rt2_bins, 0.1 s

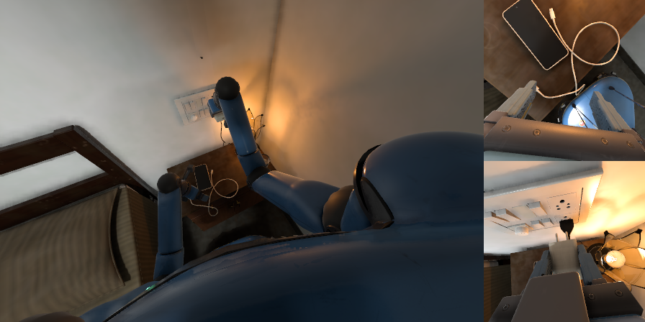R 675 -135 942, 57 7 -82, 12 -99 0, 47. L 442 67 703, 15 -24 -96, -76 -65 5, 94. Base. Camera 96 -25 1426, 51 -20 -84, -36 -93 0

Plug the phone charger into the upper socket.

0 131 126 128 128 128 128 164 128 128 128 128 128 128 0 128 128 128
